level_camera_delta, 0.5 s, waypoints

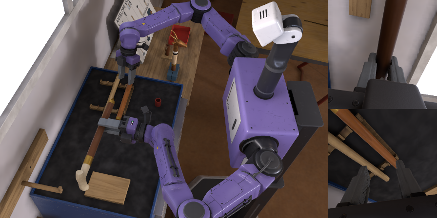R -98 1104 992, -7 95 -29, 76 -13 -63, 46. L -156 1005 681, -98 2 21, -2 -100 0, 23. Base. Camera 1237, 5 80 60, 100 -6 0

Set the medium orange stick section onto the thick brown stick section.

R509548563599446472500 L500500499499500500477 B500500500
